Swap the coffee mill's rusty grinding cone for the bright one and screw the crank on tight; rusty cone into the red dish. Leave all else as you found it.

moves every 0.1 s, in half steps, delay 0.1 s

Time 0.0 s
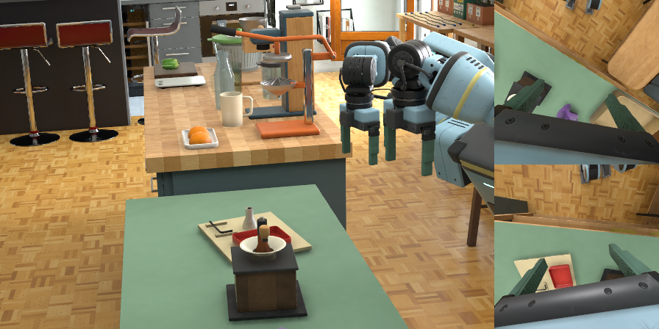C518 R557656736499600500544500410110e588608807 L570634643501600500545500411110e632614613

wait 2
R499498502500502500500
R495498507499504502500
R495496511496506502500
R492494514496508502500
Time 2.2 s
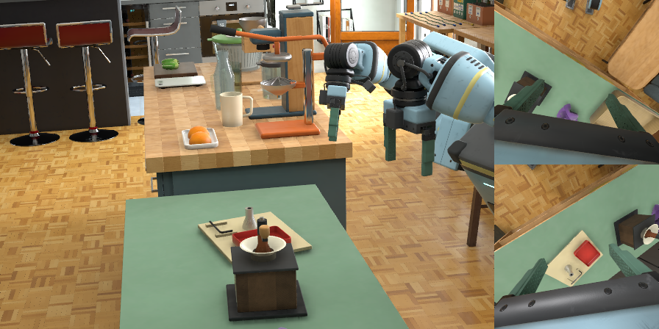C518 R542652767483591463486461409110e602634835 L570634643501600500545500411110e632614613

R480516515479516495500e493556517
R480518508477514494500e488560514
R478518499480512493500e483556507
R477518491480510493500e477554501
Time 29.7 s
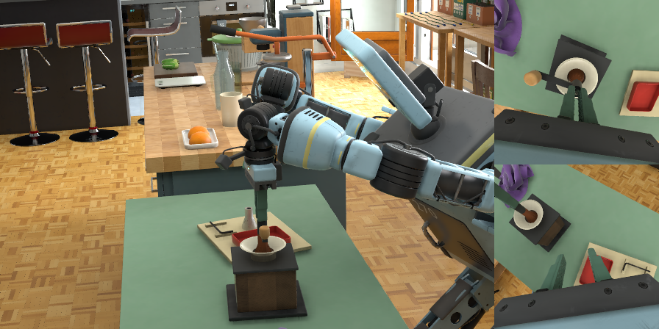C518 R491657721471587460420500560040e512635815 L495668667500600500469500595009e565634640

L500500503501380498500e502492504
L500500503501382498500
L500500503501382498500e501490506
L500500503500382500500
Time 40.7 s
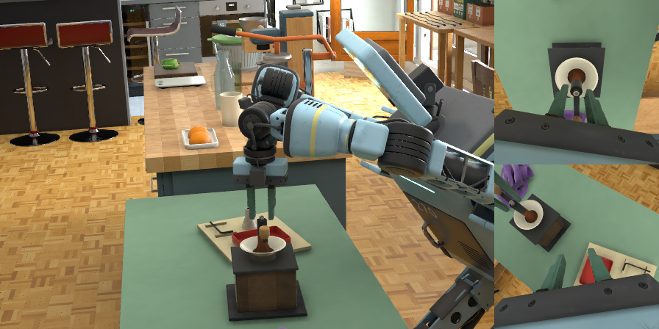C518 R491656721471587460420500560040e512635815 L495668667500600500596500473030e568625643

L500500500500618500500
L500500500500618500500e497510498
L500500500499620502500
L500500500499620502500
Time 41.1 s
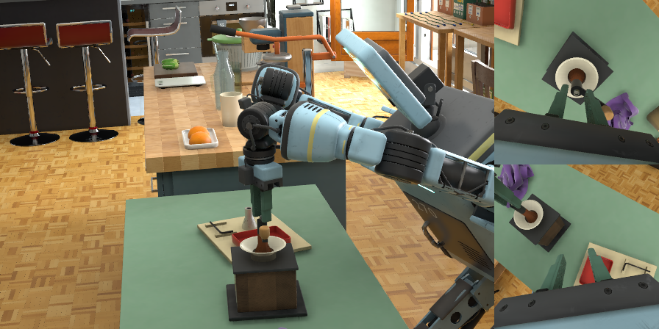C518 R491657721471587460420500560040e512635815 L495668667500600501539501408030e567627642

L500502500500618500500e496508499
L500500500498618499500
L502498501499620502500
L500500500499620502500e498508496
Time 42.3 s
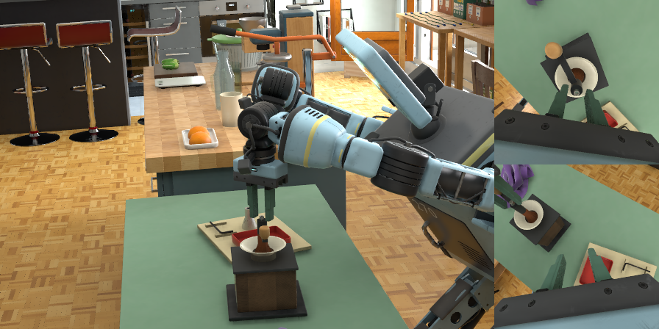C518 R491656721471587460420500560040e512635815 L495668667500600500425500566030e565633640

L500500500499618502500
L500498500500610500470
L500502500500568500500
L500500500500524500500
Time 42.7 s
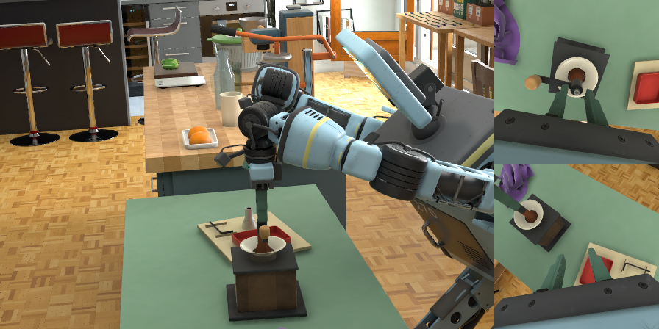C518 R491657721471587460420500560040e512635815 L495668667500600500503500600030e564635640

L500500500
hold
hold
L500500500500492500500
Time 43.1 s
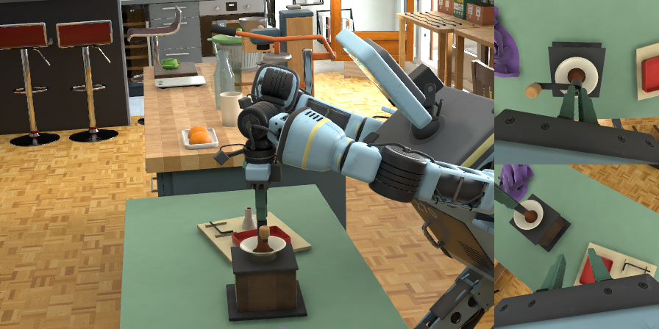C518 R491657721471587460420500560040e512635815 L495668667500600500513500599009e564635640

L500500500500450500500e504490501
L500500500500406500500
L500500500500386500500
L500500500500382500500e502492501
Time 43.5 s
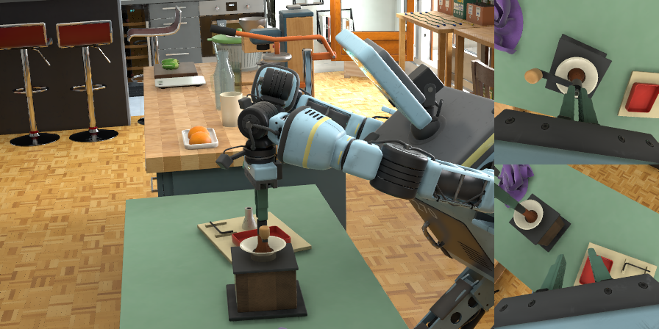C518 R491657721471587460420500560040e512635815 L495668667500600500466500594009e565634640

L500500500500382500500
L500500500500382500500
L500500500501380498500e505492503
L500500500503380500500
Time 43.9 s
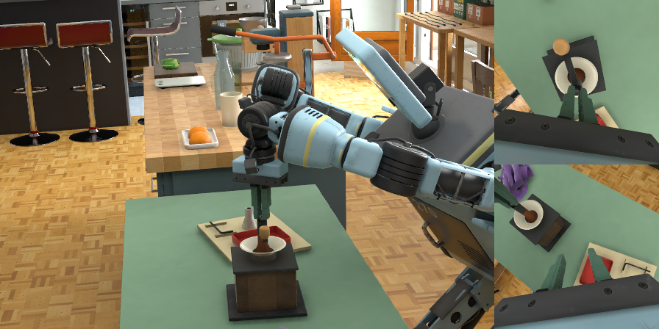C518 R491657721471587460420500560040e512635815 L495668667500600499406500533009e565633640

L500500500500382500500
L500500500500382500500e503488502
L500500500501382498500
L500500500501382498500
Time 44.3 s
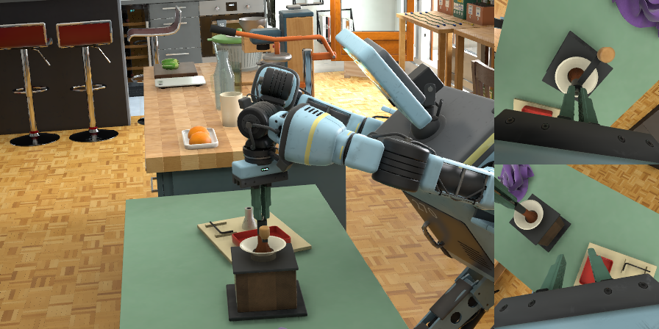C518 R491656721471587460420500560040e512635815 L495668667500600500416500447009e566631641

L502500501501380498500e505488503
L502500501500380500500
L502500501500382500500
L502500501501382498500e505488503
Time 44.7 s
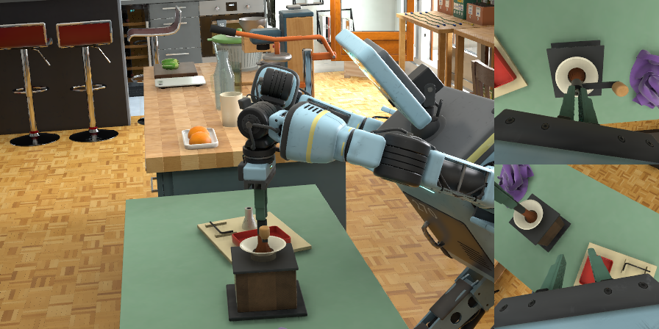C518 R491657721471587460420500560040e512635815 L495668667500600500489500401009e567629642

L502500501501382498500
L502500501501382498500
L502500501501382498500e507488505
L502500501500382500500
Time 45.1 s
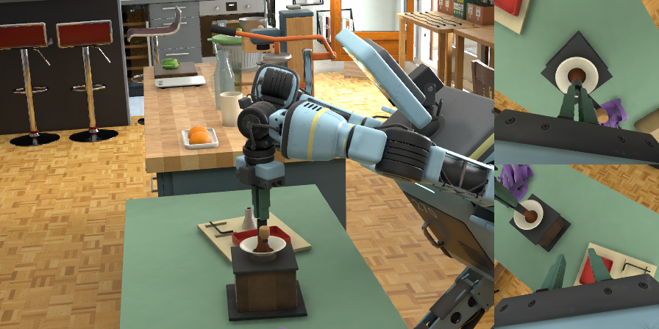C518 R491657721471587460420500560040e512635815 L495668667500600500571500429009e567627642

L502500501500382500500
L502500501501382498500e505486506
L500500503501380498500
L500500503500380500500
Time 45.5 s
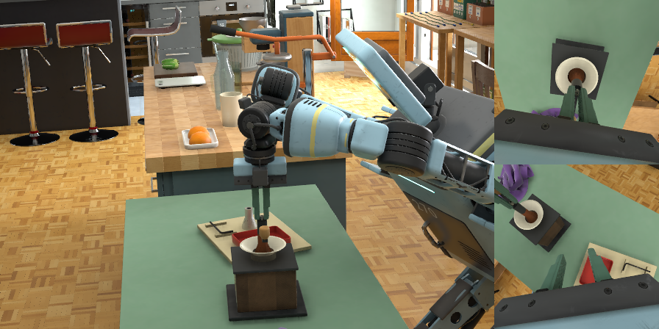C518 R491656721471587460420500560040e512635815 L495668667500600500599500511009e568624643

L500500503500382500500e508484510
L500500503500390500500
L500500503500432500500
L500500503502476501510
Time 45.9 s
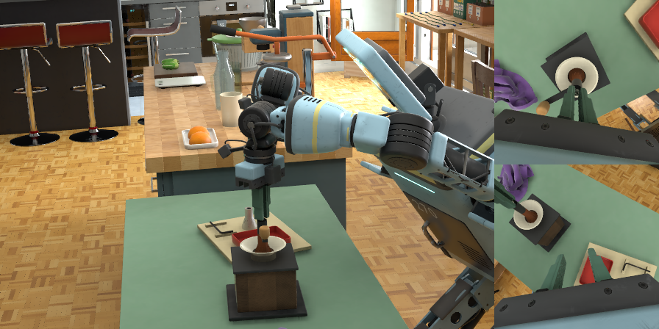C518 R491657721471587460420500560040e512635815 L495668667500600499559501581009e570621645

hold
L500500500
hold
hold
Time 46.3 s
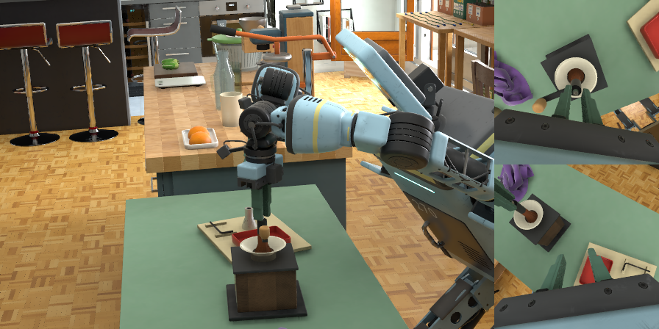C518 R491656721471587460420500560040e512635815 L495667667499600500555500583019e570620645

hold
hold
L500500500500550500512
L500500500500600500500e493510495
L500500500498618499500
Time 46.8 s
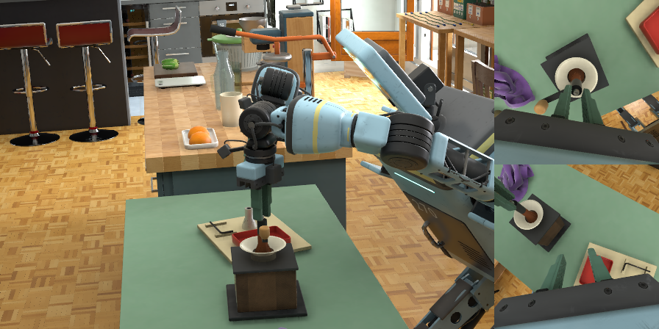C518 R491657721471587460420500560040e512635815 L495668667499600500575500566031e569622644

L499500502499618502500
L500502500500618500500e497512493
L501500498500618500500
L500498500500618500500
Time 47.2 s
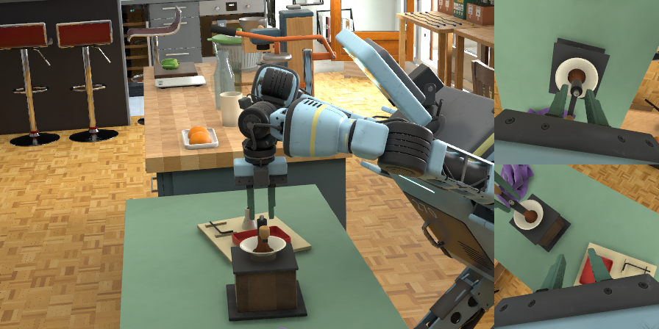C518 R491657721471587460420500560040e512635815 L495668667500600500600500495031e568624643

L500500500500620500500e495512497
L500500500499620502500
L500500500499618502500
L500502500500618500500e496510499
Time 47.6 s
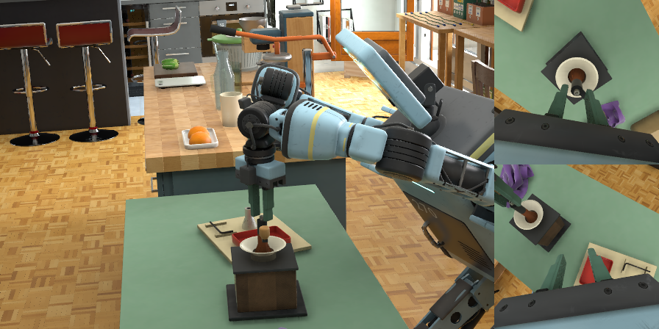C518 R491657721471587460420500560040e512635815 L495667667500600500558500418031e567627642

L500500500500618500500
L500500500499618502500
L500500500499618502500e497506498
L500500500497620500500
